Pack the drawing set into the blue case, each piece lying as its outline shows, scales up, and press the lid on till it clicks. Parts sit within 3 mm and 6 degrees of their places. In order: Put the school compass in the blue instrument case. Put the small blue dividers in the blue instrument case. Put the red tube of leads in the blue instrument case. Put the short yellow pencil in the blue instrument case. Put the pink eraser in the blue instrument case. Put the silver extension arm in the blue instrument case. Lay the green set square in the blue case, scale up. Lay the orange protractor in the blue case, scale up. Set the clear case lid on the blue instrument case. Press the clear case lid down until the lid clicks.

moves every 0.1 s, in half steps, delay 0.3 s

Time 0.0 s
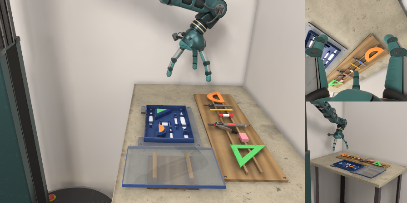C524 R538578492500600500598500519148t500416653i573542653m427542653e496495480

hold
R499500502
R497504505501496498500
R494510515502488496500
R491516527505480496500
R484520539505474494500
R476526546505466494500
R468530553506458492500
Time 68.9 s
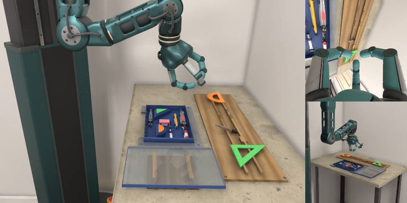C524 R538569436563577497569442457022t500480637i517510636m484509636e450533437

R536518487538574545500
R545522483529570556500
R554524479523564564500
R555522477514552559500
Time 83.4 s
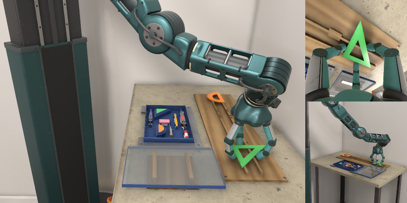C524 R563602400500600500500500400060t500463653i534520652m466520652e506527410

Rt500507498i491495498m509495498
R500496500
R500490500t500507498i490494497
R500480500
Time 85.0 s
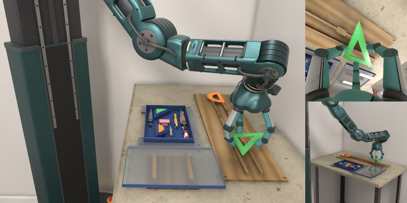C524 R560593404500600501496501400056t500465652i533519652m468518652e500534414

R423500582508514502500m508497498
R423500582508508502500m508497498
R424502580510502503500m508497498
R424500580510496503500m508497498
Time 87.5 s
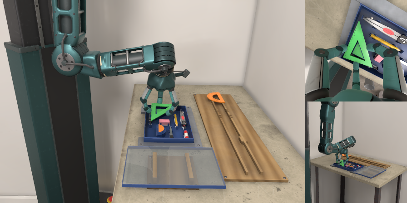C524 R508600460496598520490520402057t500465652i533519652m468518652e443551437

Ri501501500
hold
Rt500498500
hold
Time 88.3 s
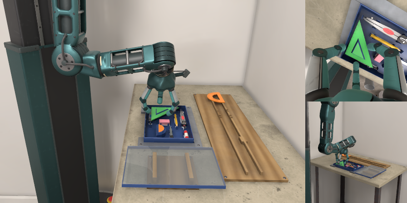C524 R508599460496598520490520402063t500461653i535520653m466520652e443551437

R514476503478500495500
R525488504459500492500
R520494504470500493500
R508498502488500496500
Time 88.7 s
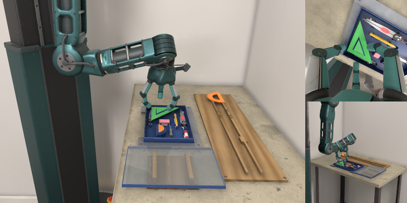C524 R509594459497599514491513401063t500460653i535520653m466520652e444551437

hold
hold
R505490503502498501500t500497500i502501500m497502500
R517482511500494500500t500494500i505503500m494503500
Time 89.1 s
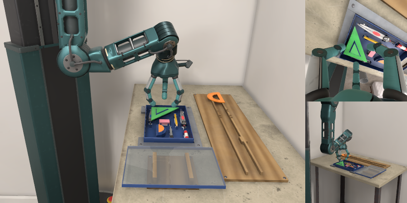C524 R512593460500600499491499400063t500460653i535520653m466520652e446551436

R542486527500486500500
R565492543500478500500
R584496555500470500500
R595498561502466501500
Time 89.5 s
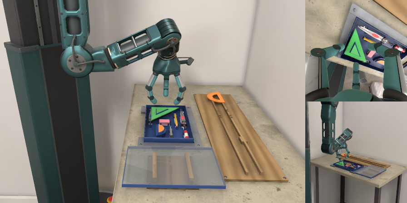C524 R516591462500600500496500400072t500456653i538522653m462522652e452552436

R600500564502466501500
R600500564500466500500
R600498564501466498500
R596500562503466499500
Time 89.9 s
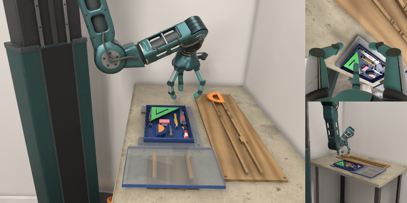C524 R535590475500600500520500402074t500455652i539523653m461523652e477548442

R586504556502470501500
R571508546500476500500
R543516529501484498500
R517520511
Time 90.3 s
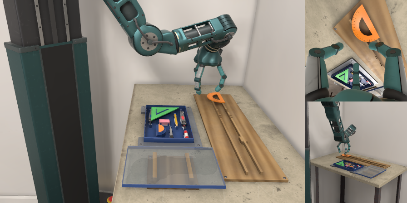C524 R556590488499600500543500410074t500455652i539523653m461523652e501535452

R502514501
hold
R498502499500500500500
R500502500
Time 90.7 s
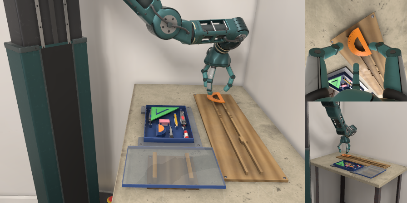C524 R562594492500600500549500413074t500455652i539523653m461523652e509527456

hold
hold
R498514499t500497500i502501500m498501500
R497526501i503502500m497502500
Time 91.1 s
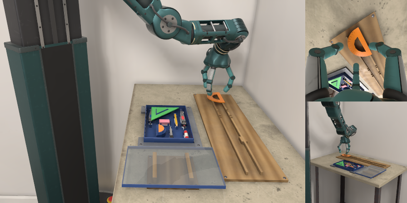C524 R562594492500600500549500413074t500455652i539523653m461523652e509527456

R499530502t500497500
R501526503
R502522501
R500516500
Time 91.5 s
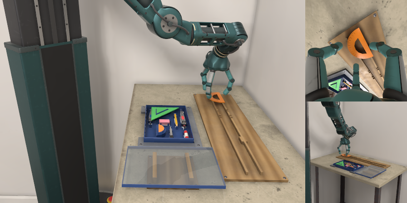C524 R562598492500600500549500413079t500452652i542524653m458524652e510526456

hold
hold
hold
hold
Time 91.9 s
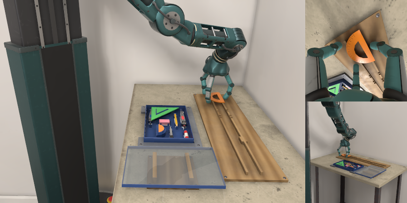C524 R562602493500600500549500413081t500451652i542524653m458524652e511525456

Rt500505500i496497500m504498500
hold
Rt500505500i496497500m504498500
Rt500505500i495497500m504498500
Rt500505500i495497500m504498500
Rt500505500i495497500m504498500
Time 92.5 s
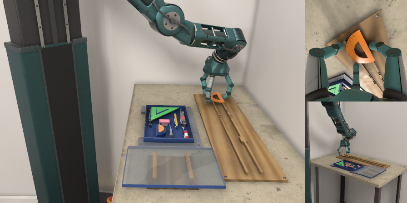C524 R562602493500600500549500413073t500456653i539522653m461523652e511525456

Rt500505500i495497500m504498500
Rt500501500i499500500m500500501
Rt500503499i495497498m504498499
Rt500507498i490494497m509495498
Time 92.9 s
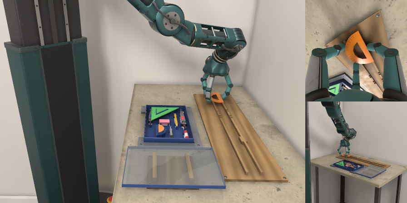C524 R562602493500600500549500413064t500461653i535520653m464521653e511525456

R500498500
R500492500
R500484500
R500474500
R498472499
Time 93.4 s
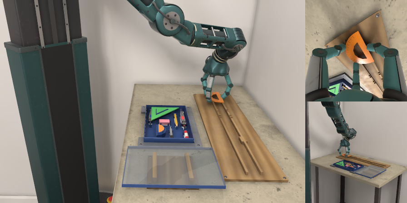C524 R562601493500600500549500413062t500462652i534520652m465520652e510525456

R498474499
R500480500
R500490500
hold
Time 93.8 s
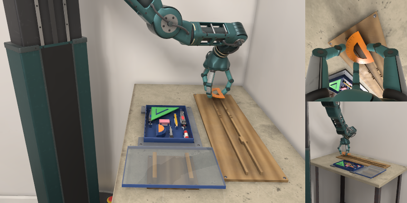C524 R562596492500600500549500413062t500462652i534520652m466520652e509527456

hold
R491498491501492494500
R482494479503482486500
R468492463504472475500
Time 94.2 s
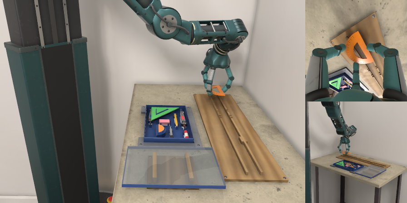C524 R562594492500600500549500413062t500462652i534520652m466520652e509527456

R459486449504464466500
R450484440502458458500
R445480437498452447500
R447480438492446442500
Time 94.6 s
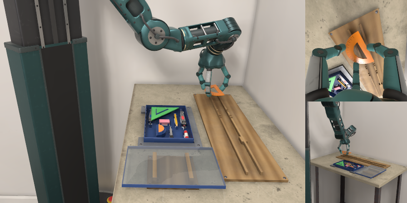C524 R556592485517598505565493424062t500462652i534520652m466520652e495539450

R451480443485442442500
R459482449476438447500
R464486456465436455500
R470492462456434463500
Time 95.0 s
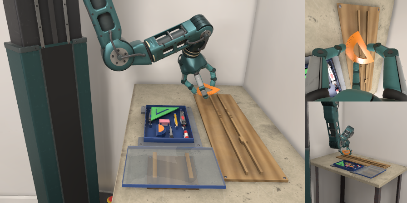C524 R545587471555582515580455460062t500462652i534520652m466520652e469550441

R475496466448434470500
R476500467444434477500
R476502467444434486500
R476504465442434494500
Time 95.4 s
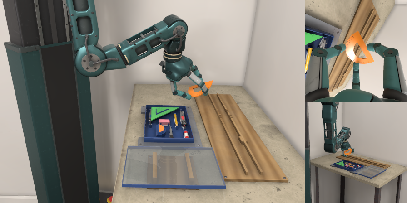C524 R539585463566572520570431518062t500462652i534520652m466520652e454552437

R474508464442434503500
R472512463443434513500
R470514457446436521500
R464518452451434529500
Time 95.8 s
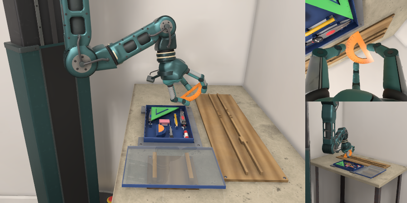C524 R534586456559578520548445568062t500462652i534520652m466520652e449551435

R457520444455434535500
R450520436460432538500
R445518433465428536500i491495498m508497498
R445518433473426531500m508497498
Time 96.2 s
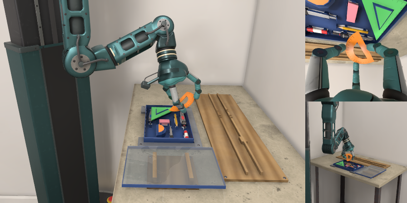C524 R524591444530595510507487599062t500462652i534520652m466520652e448551435

R451516438481432524500m508497498
R462516453487448516500m508497498
R477520475494470508500m508497498
R491524491496488503500m508497498
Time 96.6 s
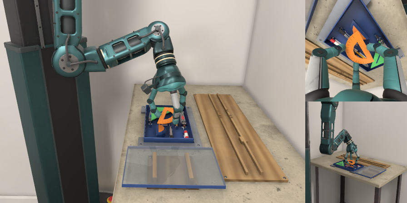C524 R514594431507600503463500593062t500462652i534520652m466520652e439551434

R498522499m508497498
R500520500m508497499
R500516500m508497499
R500510500m508497498
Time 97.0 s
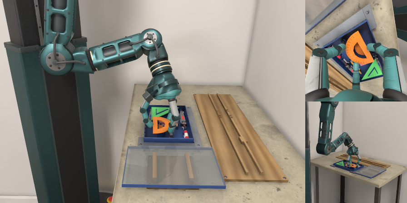C524 R510599428503600500450502587062t500462652i534520652m466520652e435550434

Rm508497498
Rm508497498
Rm508497498
R500500500m508498498
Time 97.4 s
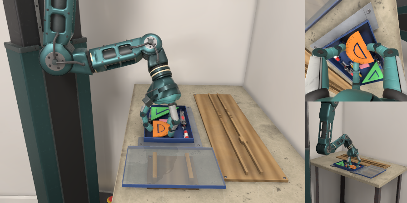C524 R511601428503600500450502587061t500462652i534520653m466520652e435550434

Rt500503499i495497499m504499499
Rt500501500i499500500m501500500
Rt500499500i501500500m499500500
Rt500498500i501501500m499501500
Rt500498500i502501500m498501500
hold
R500496500t500499500
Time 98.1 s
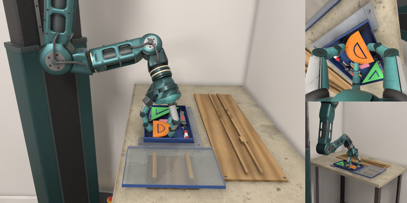C524 R511601428504600500450502587064t500461652i536521653m465520652e435550434

R500488500t500499500
R500478500501500503500t500499500
R500468500500500504500t500499500
R502468501499500506500
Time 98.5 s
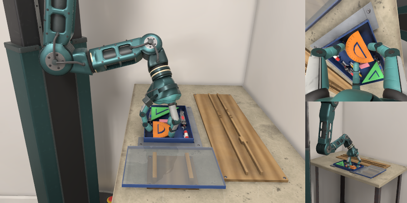C524 R510601428503600500450502587067t500459652i537521653m463521652e435550434

R502482501
hold
hold
hold
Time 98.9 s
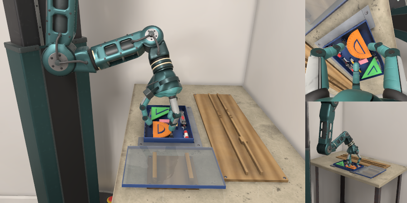C524 R511594428501600500450500587068t500458652i537521653m463521652e438550435

Rt500491502i507504501m493504502
Rt500470501i526515500m474515501
Rt500449492i545526492m455526492
Rt500447483i549528484m452528484
Rt500463483i535520483m465520483
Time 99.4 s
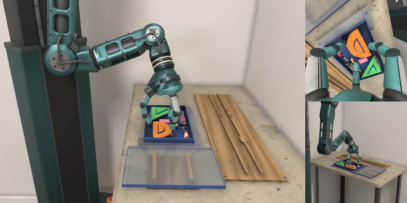C524 R511594428500600500450500587088t500447654i545526654m455526654e438550435

Rt500482489
Rt500494495i506504495m493504495
Rt500495495
Rt500502501i498499501m502499501
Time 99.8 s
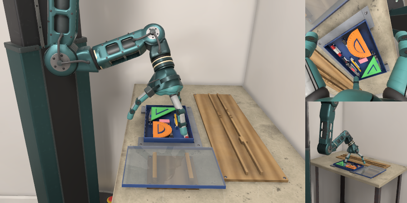C524 R511594428500600500450500587148t500397641i593553639m408553639e438550435

R501496494500504500500t500503502i497498502m504498502
R504490484500510500500
R509490462500524500500
R516496436500542500500
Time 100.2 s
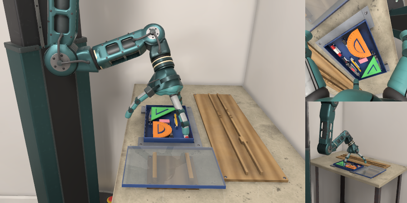C524 R511594427500600500451500587148t500394638i592553639m408553639e438550435

R520500414500558500500
R523500399500568500500
R525500391500572500500
R526498390499574502500
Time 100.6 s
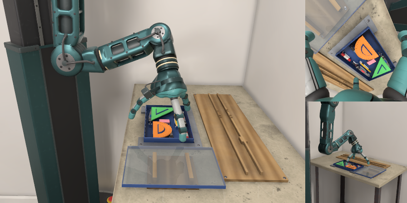C524 R514593415500600500478500598148t500396638i591553639m410552640e446551437

R524500398497570501500
R520506411497562501500
R513514437497542501500
R508518468498520499500
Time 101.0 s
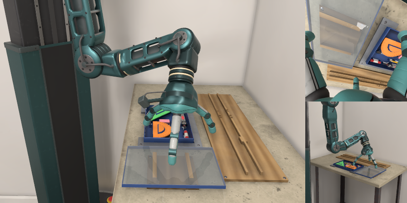C524 R519593390500600501537499593148t500396638i591553639m410552640e464551432

R502516492500506500500
R500508500500502500500
hold
hold
